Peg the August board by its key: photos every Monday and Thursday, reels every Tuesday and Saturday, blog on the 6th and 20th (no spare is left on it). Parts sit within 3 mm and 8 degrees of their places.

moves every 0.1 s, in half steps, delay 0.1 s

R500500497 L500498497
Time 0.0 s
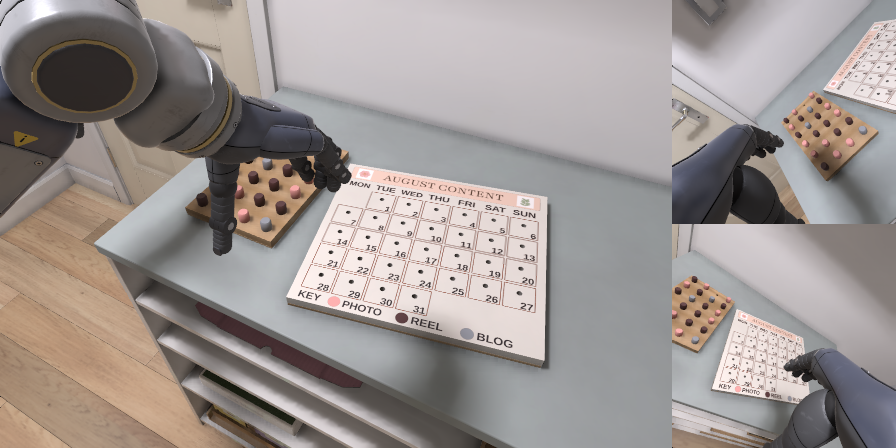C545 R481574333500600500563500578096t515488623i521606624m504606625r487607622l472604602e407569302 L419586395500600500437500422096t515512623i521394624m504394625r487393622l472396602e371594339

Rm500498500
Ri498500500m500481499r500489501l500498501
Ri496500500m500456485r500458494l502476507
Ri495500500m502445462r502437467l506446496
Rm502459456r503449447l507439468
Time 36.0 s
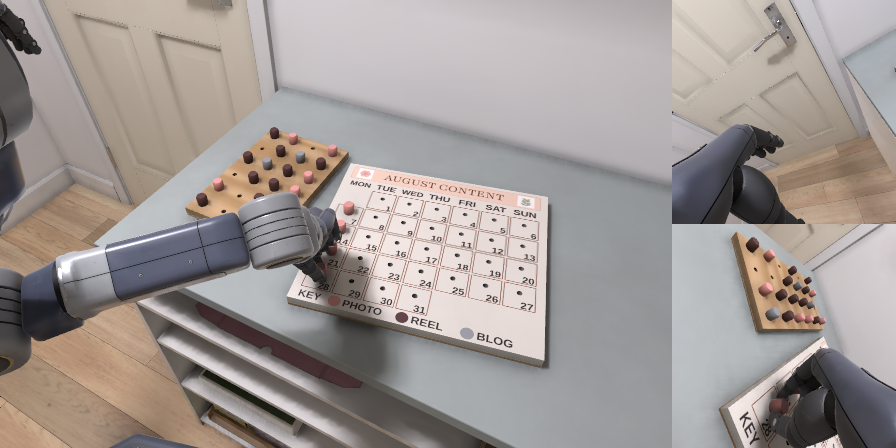C545 R487638367529595505485500599006t515531624i516559625m507545563r489543556l478542551e409595314 L363586433500600500478500402096t515512623i521394624m504394625r487393622l472396602e344594362

hold
R500502497t501514496i502486496
Rt501505499i501495499
R500500497t500499500i500501500
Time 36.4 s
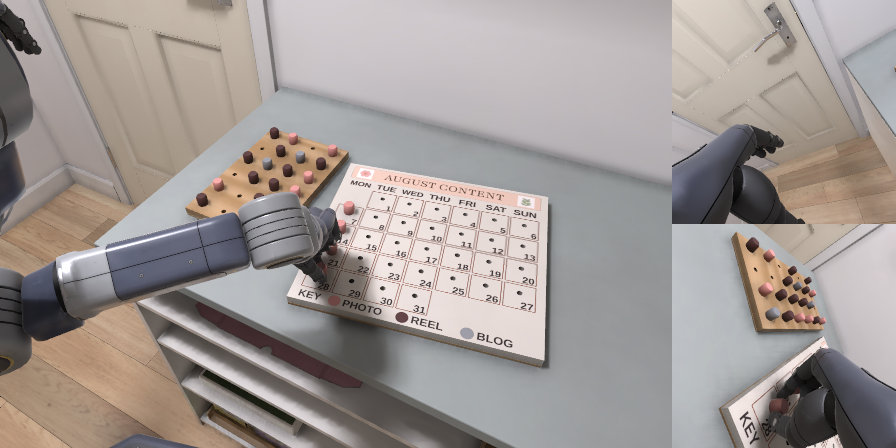C545 R487638367529595505485500599007t515531624i516559626m507545563r489543556l478542551e409595314 L363586433500600500478500402096t515512623i521394624m504394625r487393622l472396602e344594362

R499496498t500498500i500502500
R499482498t500497500i500503500
R500468503t500496500i499503500
R502462520500504500500t500491500i499510500m500501503r500499502l500499501
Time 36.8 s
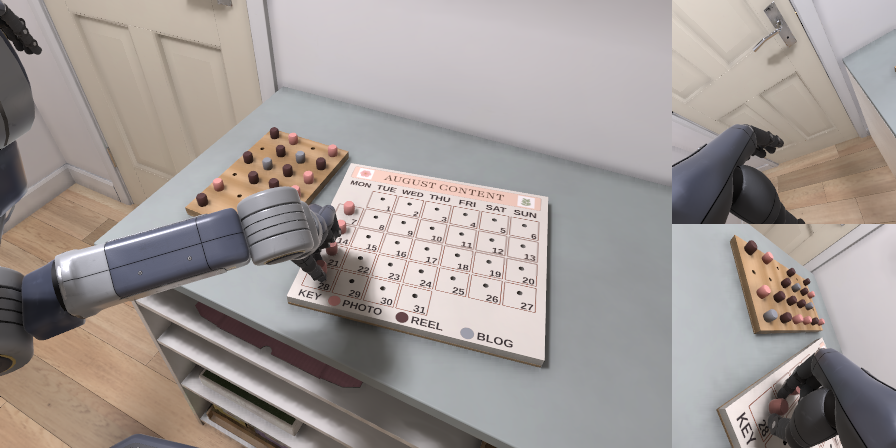C545 R487635368529596504485500599012t515527624i515563626m507545563r489543556l478542551e409595314 L363586433500600500478500402096t515512623i521394624m504394625r487393622l472396602e344594362

R503464540500508500500t500494500m500500505r500498506l501498506e531514486
R504472563500510500500m500497506r500498504l501499504e548522479
R505480578500512500500m499498508r500498506l501499503e571526475
R504490568501510502500m499500506r500499505l501498503e580524467
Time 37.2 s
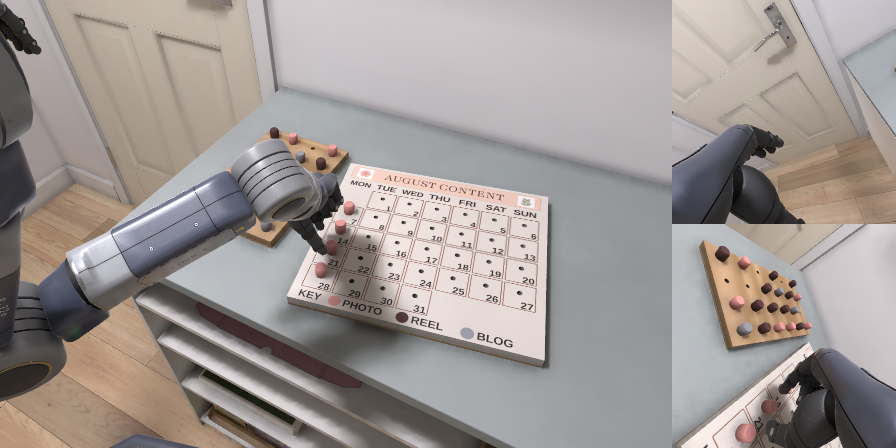C545 R488629380529596502492501600021t515521624i515572626m507543570r490541561l478540555e420599310 L363586433500600500478500402096t515512623i521394624m504394625r487393622l472396602e343594362

R502496551503508500500m500500502r500499505e568516475
R500500540502508499500m500501502r500500502e534508502
R499500538502508499500r500500501l500500501e496498538
R499498544503506500500l500501501e473488563
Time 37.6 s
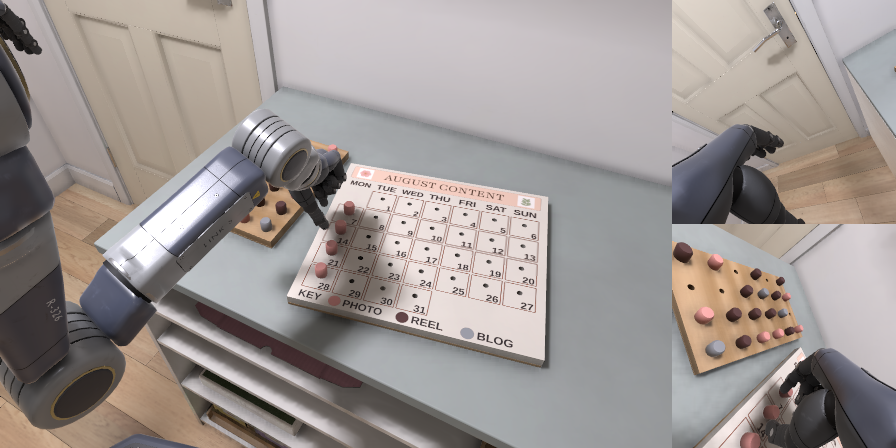C545 R489629390529596500499501600022t515521624i515572626m506543574r490540565l479538558e428601311 L363585433500600500478500402096t515512623i521394624m504394625r487393622l472396602e344594362

R500498567501508502500r500500501
R504500592500514500500l500501501
R506498607500516497500
R506496609502516499500e483448605
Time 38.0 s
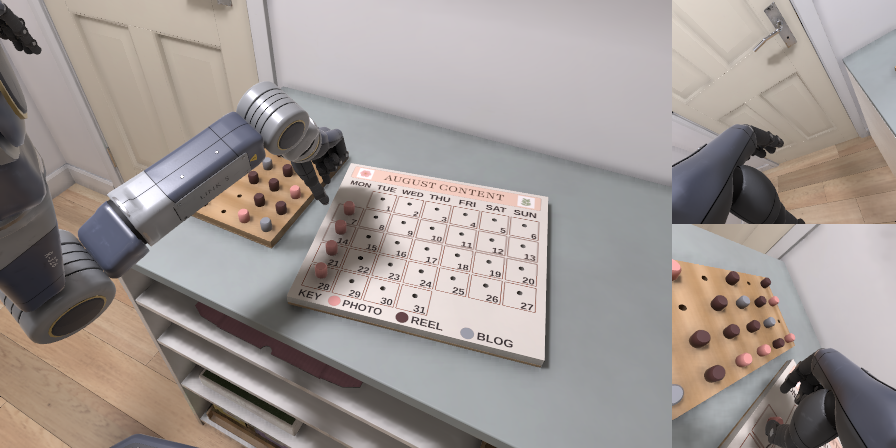C545 R490629409529596497508501600022t515521624i515572626m506544574r490540566l478539559e421594333 L363586433500600500478500402096t515512623i521394624m504394625r487393622l472396602e343594362

R506498607502518499500e494444599
R503502606502518499500e506444588
R502506599502516499500e516448573
R501508587502512499500e523454560
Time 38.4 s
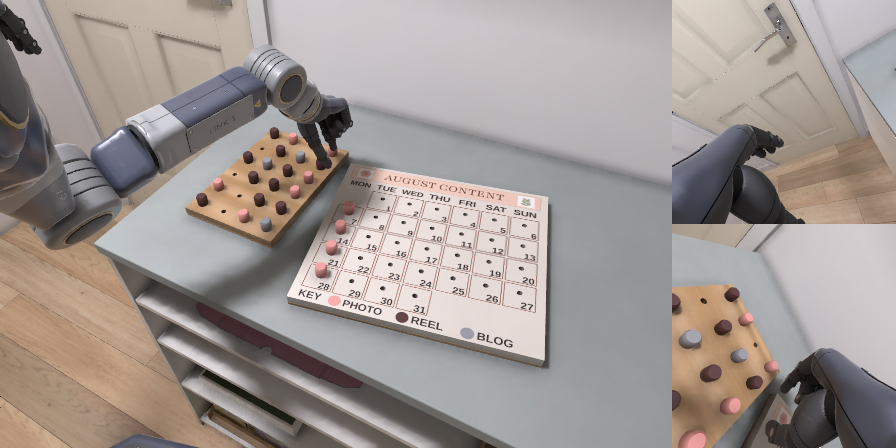C545 R491629432528596493521501598022t515521624i515572626m506544574r490540566l478539559e422582352 L363586433500600500478500402096t515512623i521394624m504394625r487393622l472396602e343594362

R500508567502510499500e524462545
R498508549503508500500e522472534
R498504528
hold
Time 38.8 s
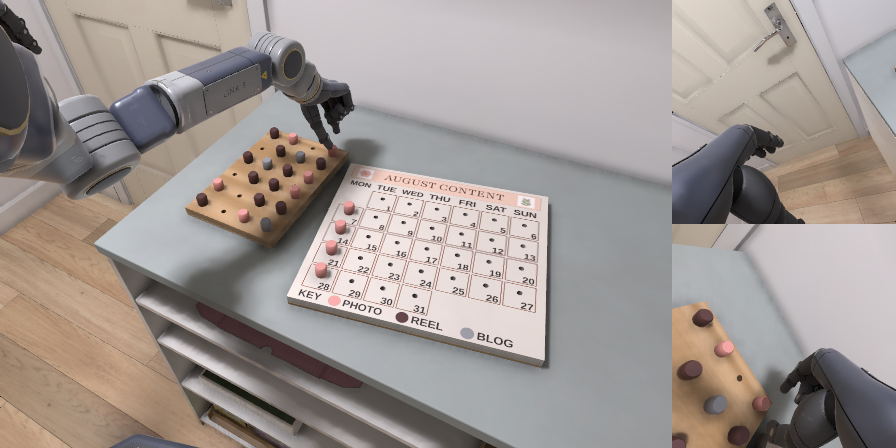C545 R492631444528596492526500596022t515521624i515572626m506544574r490540566l478539559e426576360 L363586433500600500478500402096t515512623i521394624m504394625r487393622l472396602e343594362

R496500498
R497500497500500500500
hold
R499500498
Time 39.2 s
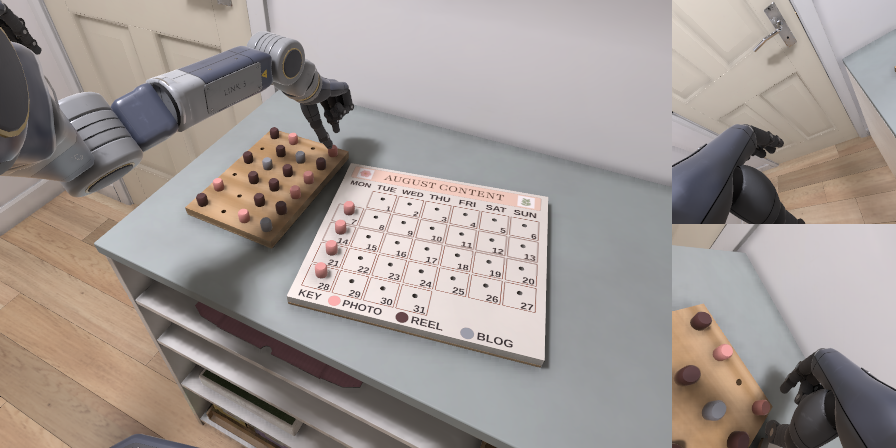C545 R492631444528596492526500597022t515521624i515572626m506544574r490540566l478539559e426576360 L363586433500600500478500402096t515512623i521394624m504394625r487393622l472396602e343594362

hold
Re510510494
Re522522486
Re530526482
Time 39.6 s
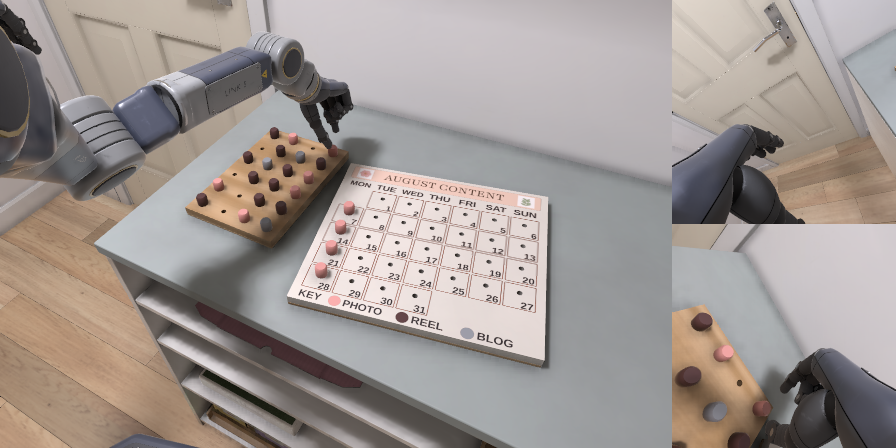C545 R491631444528596492526500597022t515521624i515572626m506544574r490540566l478539559e428578358 L363586433500600500478500402096t515512623i521394624m504394625r487393622l472396602e343594362

Re531524484
Re531522484
Re532518485
Re534516484
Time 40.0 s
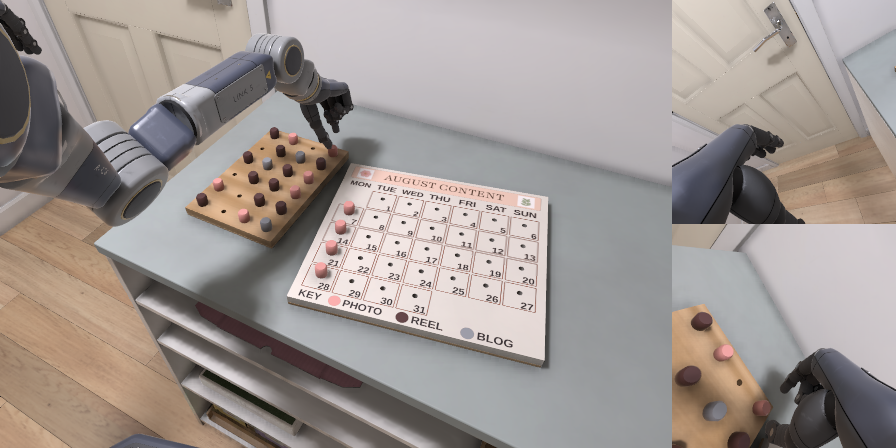C545 R491631444528596492526500597022t515521624i515572626m506544574r490540566l478539559e434583354 L363586433500600500478500402096t515512623i521394624m504394625r487393622l472396602e343594362

Re535514485
Re533512487
Re533510489
Re532508491
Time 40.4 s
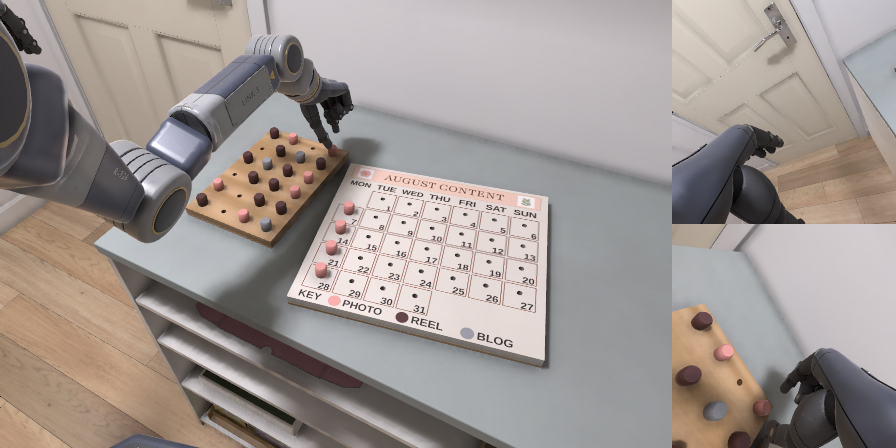C545 R491631444528596492526500597022t515521624i515572626m506544574r490540566l478539559e441586351 L363586433500600500478500402096t515512623i521394624m504394625r487393622l472396602e343594362

hold
hold
hold
R497518497t500505500i500493499
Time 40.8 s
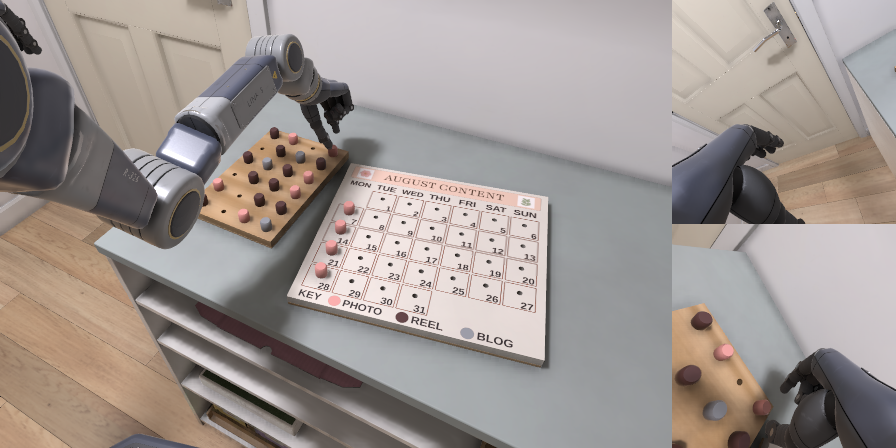C545 R491631444528596492526500596022t515521624i515572626m506544574r490540566l478539559e444587350 L363586433500600500478500402096t515512623i521394624m504394625r487393622l472396602e343594362

R497538497
R497538497i500493500
R499522498t500504500i500496500
R500510497t500504500i500495500
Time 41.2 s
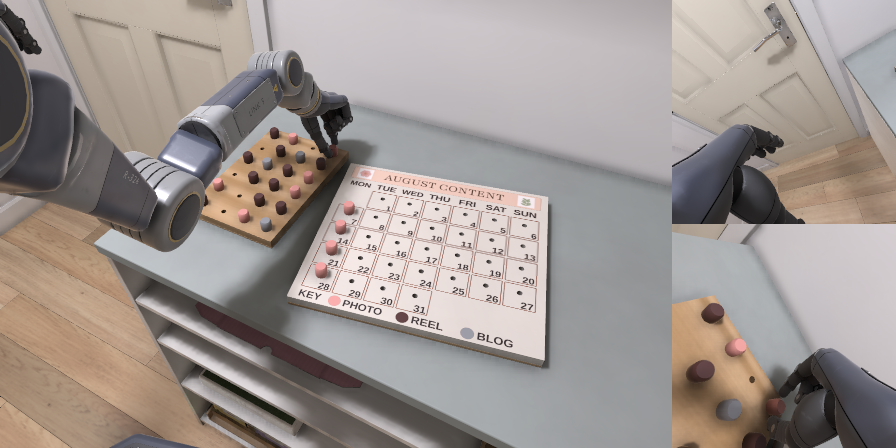C545 R491638444528596492526500597013t515526624i515565626m506544574r490540566l478539559e444588349 L363586433500600500478500402096t515512623i521394624m504394625r487393622l472396602e343594362

Rt500504500i501494500
Rt500504500
Rt500504500
Rt500502500i500496499
Rt501508497i502489496m500500498r500500498l501500499
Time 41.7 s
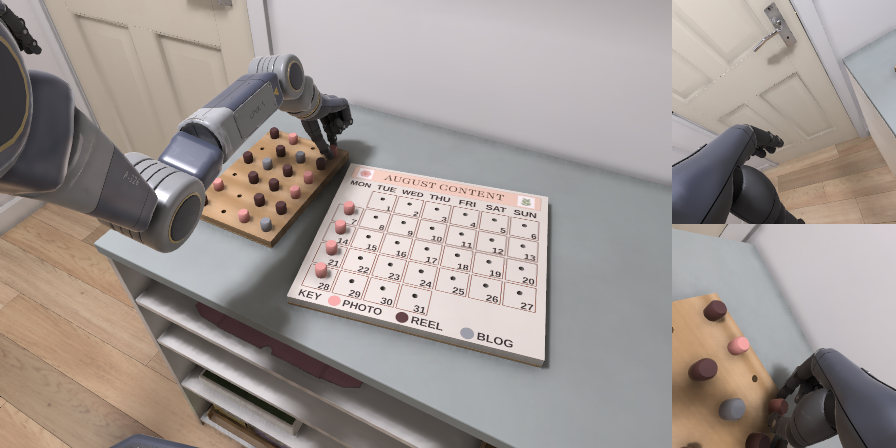C545 R491638444528596492526500597008t515530625i516561626m506544574r490540566l478539559e444588349 L363586433500600500478500402096t515512623i521394624m504394625r487393622l472396602e343594362

Rt502515495i503483494m500500497r500500497l501500497
Rt502517494i503483493m500500497
Rm500500497r500500497l501500497
R499490498i502483494m500500497r500500497
